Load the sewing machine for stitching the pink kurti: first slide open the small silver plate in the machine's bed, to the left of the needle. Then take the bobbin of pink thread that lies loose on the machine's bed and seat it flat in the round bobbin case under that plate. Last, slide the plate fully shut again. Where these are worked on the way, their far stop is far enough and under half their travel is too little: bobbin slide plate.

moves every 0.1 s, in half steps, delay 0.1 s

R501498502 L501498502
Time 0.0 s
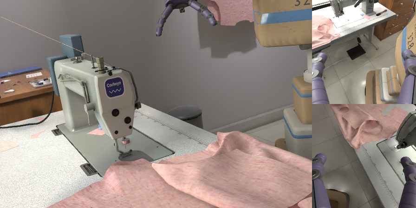C515 R517519508499563422400504504126t500426646i500574647e522441609 L644489507414550511510496599126t500575646i500426647e750486503

R501502502e493512504 L501502502
R501512502e485532510 L501512502e495520496
R501526502e495536503 L501526502e494536492
R501538502e507528487 L501538502e493548490
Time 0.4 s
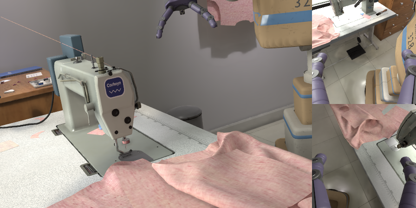C515 R517522508499563422400505504126t500426646i500574647e520446610 L644492507414550511510496599126t500575646i500426647e749490502

R500550500e504532482 L503550501e495556491
R500552500502500499500e497542486 L503552501e496558493
R500550500e497544490 L501548502e496552493
R500550500502500499500e496544488 L501544502e496550493
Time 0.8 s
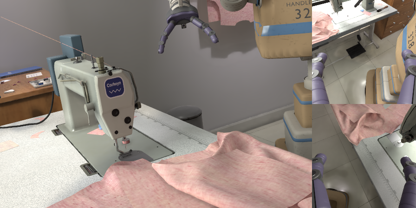C515 R517533508500564423400505504126t500426646i500574647e521454607 L644503506414550511510496599126t500575646i500426647e748501501

R500550500503500501500e495544487 L502542504e496548493
R500550500e495542487 L502542504e496548493
R502546499502500499500e498540488 L501538502e496544493
R502548499504500498500e497542486 L501540502e496546493
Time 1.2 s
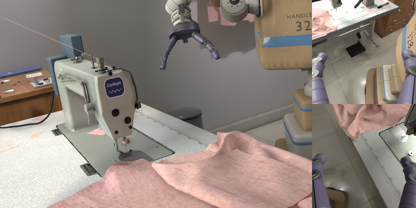C515 R517544508500565424400505505126t500426646i500574647e520463605 L644512506414550511510496599126t500575646i500426647e748511499

R502548499e497542486 L501540502e495548491
R500546500503500501500e500540487 L502538504e495544491
R500548500503500501500e499540485 L502538504e495544491
R502542499504500500500e503538487 L502534504e495542491
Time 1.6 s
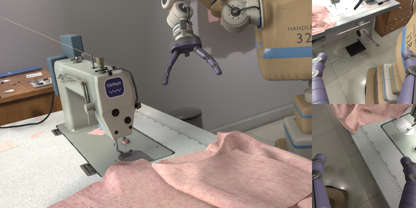C515 R517553507500567425400505505126t500426646i500574647e520469603 L644520507414550511510496599126t500575646i500426647e747518498

R502530499e509532491 L501524502e492534488
R500510500e507516496 Le494518492
Re501504497 L502498504
hold
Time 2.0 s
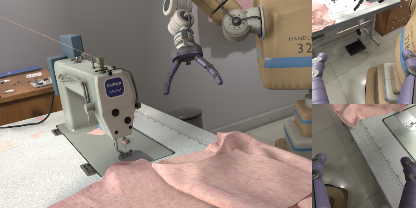C515 R517559507500568427400505505126t500426646i500574647e522475602 L644524507414550511510496599126t500575646i500426647e746525496

hold
R501500502
Rt500504500i500496500 L501500502
R494498497497502499500t500512500i500488500
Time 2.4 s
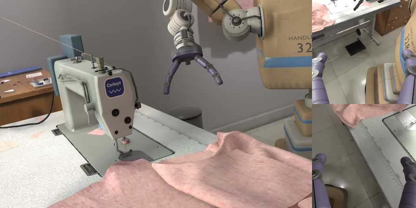C515 R517559507500568427400505505126t500426646i500573647e521475602 L644524507414550511510496599126t500575646i500426647e746525496

R483498489493504499500e476520501
R468498478488508499500t500510499i500489499
R458498472484512499500t500507500i500490500
R452500464479516499500t500506500i500489500
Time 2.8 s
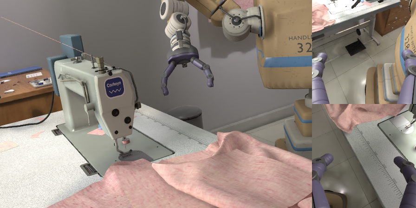C515 R511559502497562422401507509101t500440646i500558647e516480602 L644524507414550511510496599126t500575646i500426647e746525496

R447502458477518499500t500505500i500488500
R448504455477520499500t500506500i500489500
R449508454477522499500t500507500i500489500
R459512456479526499500t500508500i500488500
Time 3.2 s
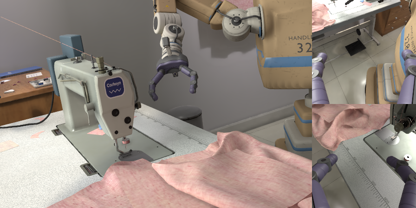C515 R499560493486549414403511521081t500448646i500545647e506491599 L644524507414550511510496599126t500575646i500426647e746525496

R469516457481528498500t500508500i500488500
R481518458483528498500t500508500i500488500
R487522457484528495500t500508500i500488500
R491524453486530494500t500508500i500488500
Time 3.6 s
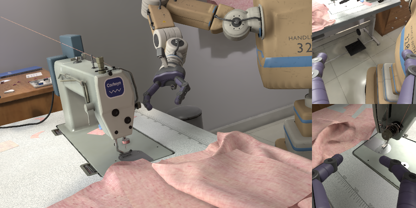C515 R494564483470540413409517539057t500457646i500531647e497506591 L644524507414550511510496599126t500575646i500426647e746525496

R497522450488530495500t500511500i500487500
R493516452493530495500t500512500i500487500
R489514452496532493500t500512500i500494500
R490514451501532493500t500512500i500494500
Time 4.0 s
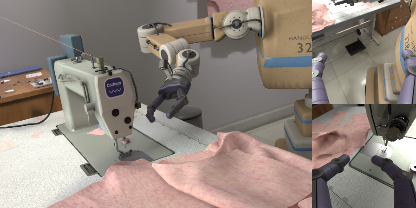C515 R491569473453537419421523556030t500471646i500518647e493540581 L644524507414550511510496599126t500575646i500426647e746525496

R496516448503530494500t500512500
R498514449508528494500t500502499i500495498
R498512456512530492500t500504498i500491497
R498508465513528491500t500501500i500499500
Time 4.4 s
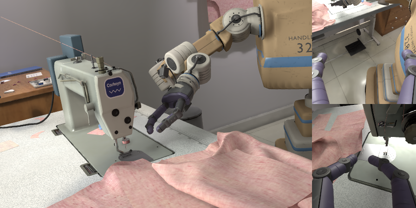C515 R489573463440543433436524573017t500479645i500513646e504563558 L644524507414550511510496599126t500575646i500426647e746524496

R498504474513526491500t500506499i500497499
R498502483514524493500t500507499i500494498
R499500489515522494500t500508498i500490496
R494502492513518495500t500500501i500505501
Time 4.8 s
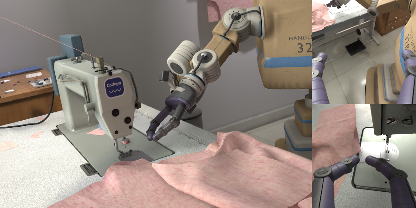C515 R488575459434552447449520584006t500486645i500508644e516569543 L644524507414550511510496599126t500575646i500426647e746524496

R488506495511516494500i500509503
R483508498505512497500
R484510499
R488506502
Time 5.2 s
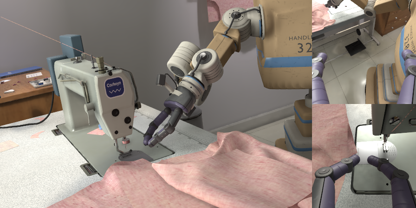C515 R484577457430557457458516589013t500485646i500515646e518566536 L644524507414550511510496599126t500575646i500426647e746525496

R496500505500500500500
hold
hold
hold
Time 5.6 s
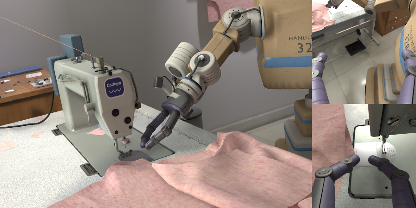C515 R484578457430557457458516589014t500484646i500515647e517565537 L644524507414550511510496599126t500575646i500426647e746525496

hold
hold
R503494505
R503492505
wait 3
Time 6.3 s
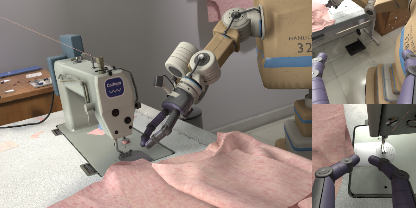C515 R484577458430557457458516589014t500484646i500515647e518566537 L644524507414550511510496599126t500575646i500426647e746525496

R502498504
R499502503
R498506501
R496506500
R496506502
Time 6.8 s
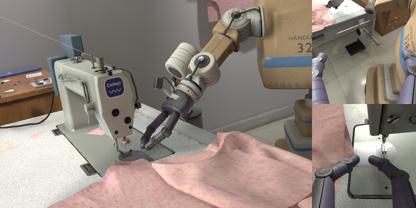C515 R483579458430557457458516590014t500484646i500515647e516565538 L644524507414550511510496599126t500575646i500426647e746525496

R496506502
R496506502
R498506501
R503504501
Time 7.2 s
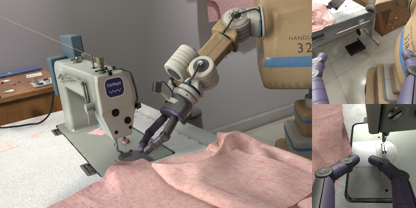C515 R482581457430557457458516590014t500484646i500515647e514563539 L644524507414550511510496599126t500575646i500426647e746525496

R504504503
R502504504
R502504504
R502496504
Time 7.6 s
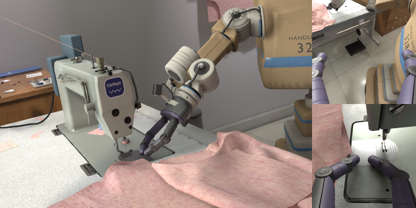C515 R482582457430557457458516590013t500484646i500514646e513563540 L644524507414550511510496599126t500575646i500426647e746525496

hold
hold
hold
hold
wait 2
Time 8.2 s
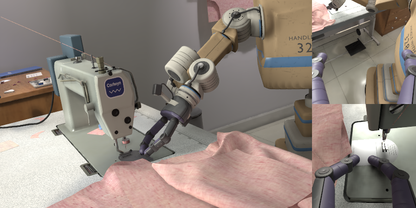C515 R482582457430557457458516589013t500484646i500514646e514563540 L644524507414550511510496599126t500575646i500426647e746525496

R504504503i500502501
R504510503
R506514503
hold
R508514498i500504502
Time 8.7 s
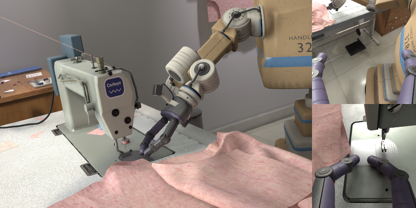C515 R482582458429556457459516590011t500484646i500512645e513563540 L644524507414550511510496599126t500575646i500426647e746525496

R509514491
R513514482i500508503
R516514474
R520516469i500509504
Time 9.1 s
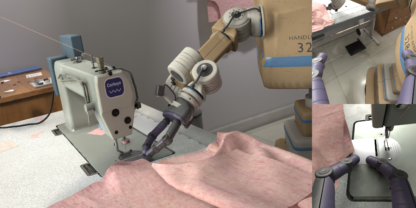C515 R484583455429556457459516590010t500484646i500511645e513561538 L644524507414550511510496599126t500575646i500426647e746525496

R521516467i500510504
R521516467i500511504
R518516470i500512505
R516516478i500512505
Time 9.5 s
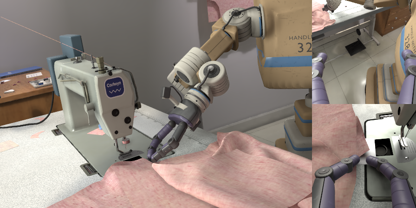C515 R487583448429556457459516590011t500484646i500512645e515557533 L644524507414550511510496599126t500575646i500426647e746525496

R513516482i500513505
R510518488
R506518490i500511504
R503520494i500509504
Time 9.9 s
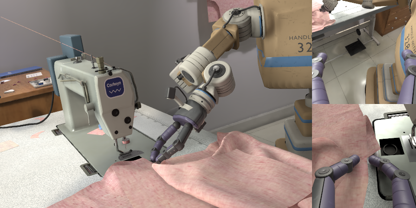C515 R489582445429556457459516590015t500484646i500516646e517555531 L644524507414549511510496599126t500575646i500426647e746525496

R503520496i500507504
hold
Ri500504503
hold
R498500501500500500500t500494500i500509502
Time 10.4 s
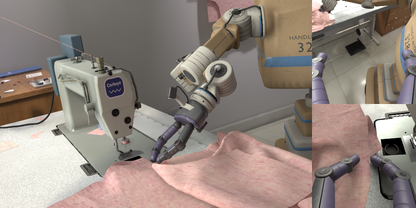C515 R490582445429556458459515590018t500484646i500519647e517555530 L644524507414549511510496599126t500575646i500426647e746525496

R499496503501498497500t500491500i500513502
R498490505i500514501
R494478528i500513500
R485468550502502499500
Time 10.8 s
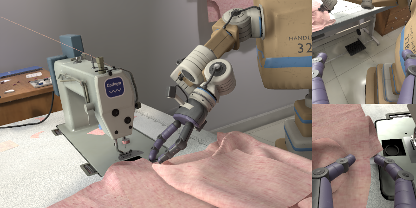C515 R489580446430557458458515590038t500476646i500530649e517557530 L644524506414550511510495599126t500575646i500426647e746525496

R474474572504504503500i500497498
R465486585507506505500i500492498
R462496592509506509500e509562543
R460500593510508511500i500495499e507558548
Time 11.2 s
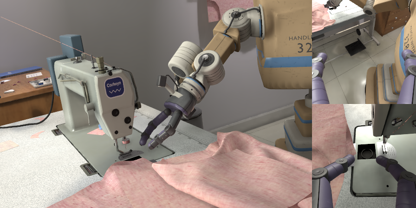C515 R482577462427556462460510591034t500476646i500526647e519568537 L644524507414550511510496599126t500575646i500426647e746524496

R461500590510508511500e502548551
R465502585509508509500e499538550
R469502575508508507500i500499500e497528547
R474504563505506506500
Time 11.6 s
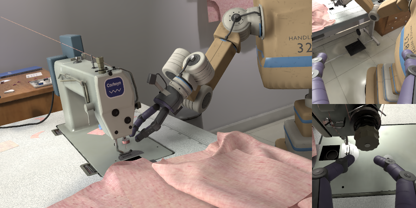C515 R475578479422554468464503593032t500476646i500524646e520577548 L644524507414550511510496599126t500575646i500426647e746524496

R481506546505504504500
R487504531
R494502519
hold
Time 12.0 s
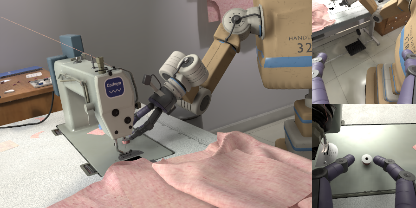C515 R471579486421553471465500594032t500476646i500524646e520580553 L644524507414550511510496599126t500575646i500426647e746525496

hold
hold
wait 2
R502498499
hold
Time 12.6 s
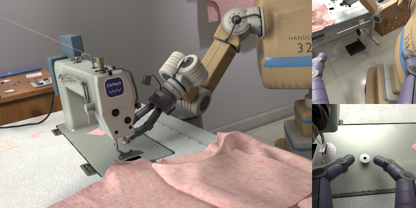C515 R471580486420553471466500594032t500476646i500524646e520580553 L644524507414550511510496599126t500575646i500426647e746525496

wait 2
R499498503
R496502502
R495504503
R493504504
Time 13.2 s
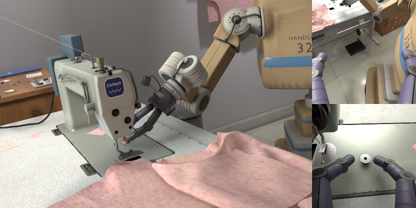C515 R471580486420553471466500594032t500476646i500524646e519580553 L644524507414550511510496599126t500575646i500426647e746525496

R492504502
R492504502
R495502503
R499502503
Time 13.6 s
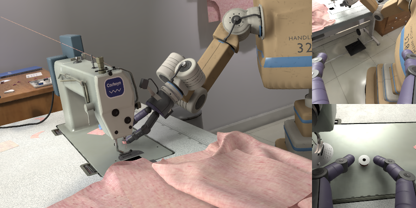C515 R469582486420553471466500594032t500476646i500524646e516578555 L644524507414550511510496599126t500575646i500426647e746525496

R501502502
R501504502
R501504502
R501496502
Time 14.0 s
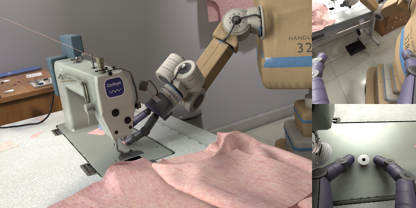C515 R468583486420553471466500594032t500475646i500524646e515577556 L644524507414550511510496599126t500575646i500426647e746525496

hold
hold
hold
hold
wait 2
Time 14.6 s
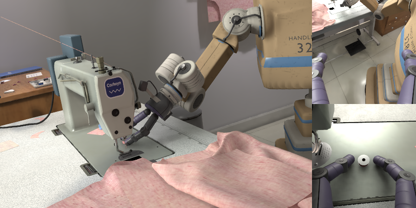C515 R468583486420553471466500594032t500476646i500524646e515578556 L644524507414550511510496599126t500575646i500426647e746525496

Rt500504500i500496500
hold
Rt500504500i500496500
Rt500504500i500496500
Rt500504500i500496500
Rt500504500i500496500
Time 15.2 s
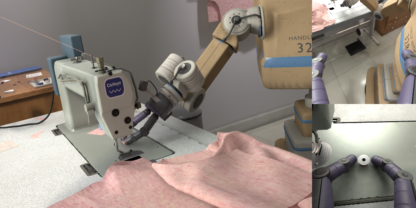C515 R468583486420553471466500594022t500481646i500519646e515578556 L644524507414550511510496599126t500575646i500426647e746525496

Rt500504500i500496500
Rt500501500i500498500
Rt500504498i500493497
Rt500507497i500489495
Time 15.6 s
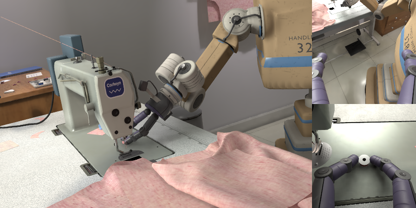C515 R468583486420553471466500594018t500483646i500518647e515578556 L644524507414550511510496599126t500575646i500426647e746525496

Rt500505498i500491497
Rt500504499i500495499
hold
hold
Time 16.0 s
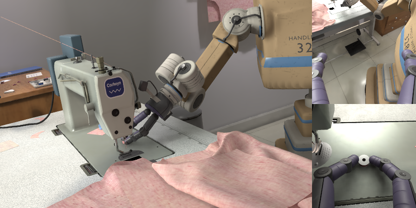C515 R468583486420553471466500594017t500483646i500517646e515578556 L644524507414550511510496599126t500575646i500426647e746525496

R504494503
R509484504497502499500
R513472504495504498500
R518472504489510497500
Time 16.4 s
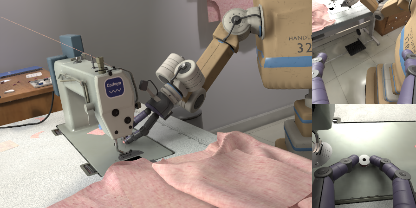C515 R469581486421553471466501594017t500483646i500517647e518579554 L644524507414550511510496599126t500575646i500426647e746525496

R522478500484518495500
R528486481482526496500
R534492458482530496500
R540494434486532498500
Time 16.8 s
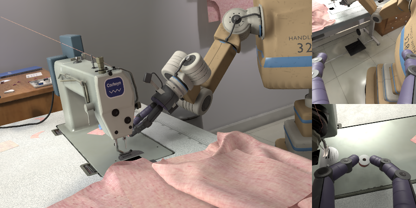C515 R474578483419553476480513597017t500483646i500517647e520577547 L644524507414550511510496599126t500575646i500426647e746525496

R543496422490532498500i500493498
R542496415495530498500t500504499i500492497
R536496414499526498500t500505498i500490496
R516498417509518500500t500506498i500489496
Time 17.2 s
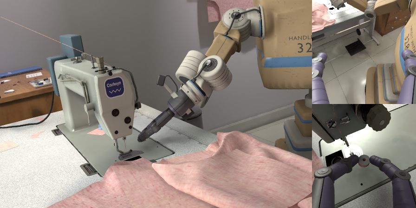C515 R482578467416553492503518598017t500483646i500517646e524562528 L644524507414550511510496599126t500575646i500426647e746524496

R493502429520508499500t500508497i500489496
R475502452521500498500i500488496
R470502473519496497500
R475510486514494497500t500508497
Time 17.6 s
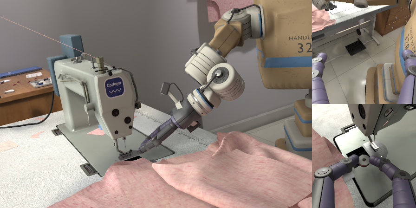C515 R480579455415553505510506599015t500484645i500516646e531542515 L644524507414550511510496599126t500575646i500426647e746524496

R479512490508494498500
R490508494504494498500
Rt500506498i500490496
Rt500504499i500494498
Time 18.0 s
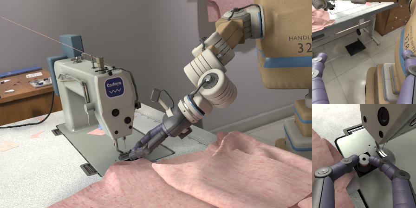C515 R476581452416553507508500600015t500484645i500516646e534539513 L644524507414550511510496599126t500575646i500426647e746524496

Rt500503499i500495498
hold
hold
R502498508
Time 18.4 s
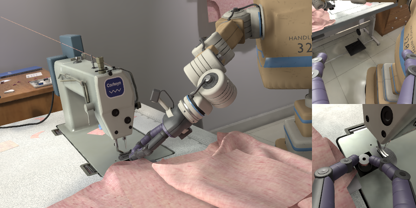C515 R476581452416553506507500600016t500484646i500516646e534539513 L644524507414550511510496599126t500575646i500426647e746525496

hold
hold
hold
R502500508
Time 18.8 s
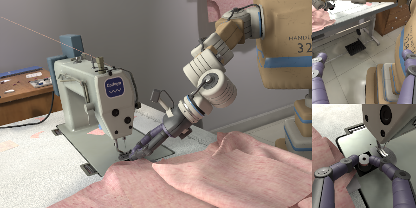C515 R476581452416553506507500600016t500484646i500516646e534540514 L644524507414550511510496599126t500575646i500426647e746525496

R502504508
R501506506
R501506506
R501506506
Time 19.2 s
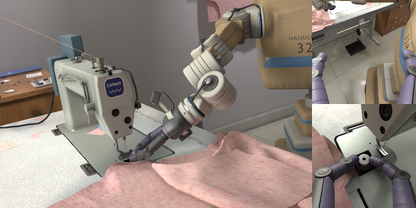C515 R476583453416553506507500600016t500484646i500516646e533541514 L644524507414550511510496599126t500575646i500426647e746525496

R501504506
R502502504
R503502505
hold
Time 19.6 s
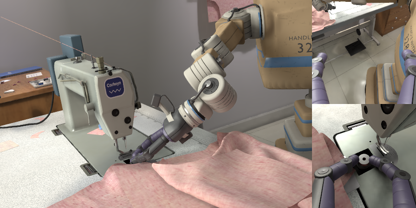C515 R476584453416553506507500600016t500484646i500516646e534541514 L644524507414550511510496599126t500575646i500426647e746524496

hold
Rt500504499i500493498
Rt500505499
Rt500505498i500492497
Rt500503499i500495498
Rt500499500i500499500
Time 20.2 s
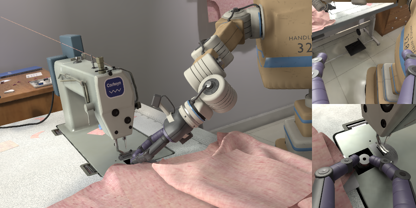C515 R476584453416553506507500600016t500484646i500516646e533541514 L644524507414550511510496599126t500575646i500426647e746525496

Rt500496500i500503500
Rt500495500
Rt500495501i500503500
Rt500495501
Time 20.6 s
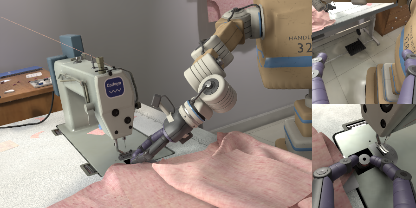C515 R476584453416553506507500600018t500483645i500518646e533541514 L644524507414550511510496599126t500575646i500426647e746525496

Rt500494502
Ri500504501
Rt500493502
Ri500505501
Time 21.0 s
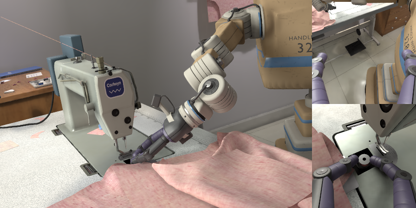C515 R476584453416553506507500600018t500483645i500517646e533541514 L644524507414550511510496599126t500575646i500426647e746525496

Rt500492502i500505502
R501496502i500506502
Rt500491502
hold
R501496502t500490503i500507502
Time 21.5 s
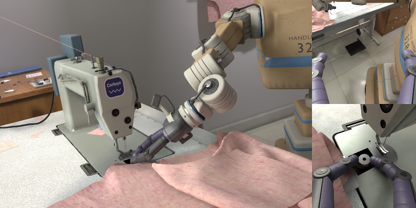C515 R476584453416553506507500600018t500483645i500518646e534541514 L644524507414550511510496599126t500575646i500426647e746525496

hold
Rt500489503
R500500504i500505501
hold
